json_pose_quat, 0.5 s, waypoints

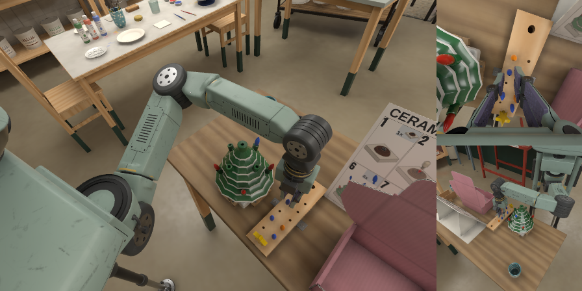R 519 -289 65, 0 0 -100, -5 -100 0, 19. Base. Camera 217 -320 650, 49 40 -78, 51 -85 -11
{"arm": {"position": [0.519, -0.289, 0.065], "rotation": [0.001, -1.000, 0.025, 0.000], "gripper": 0.019}, "base": [0.000, 0.000, 0.000]}

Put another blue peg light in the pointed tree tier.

{"arm": {"position": [0.519, -0.289, 0.039]}}
